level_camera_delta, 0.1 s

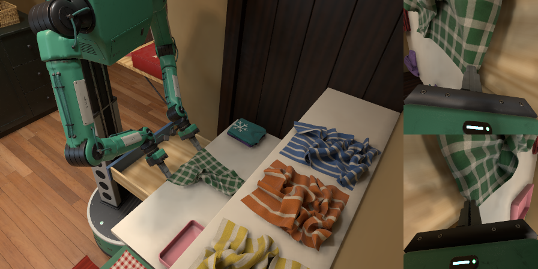R -125 1023 894, 55 71 -44, 55 -71 -44, 2. L 13 1023 1072, 56 71 -43, -55 70 45, 0. Base. Camera 1812, 2 66 75, 100 -3 0

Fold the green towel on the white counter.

R500502500500500500498 L494484505499500497540
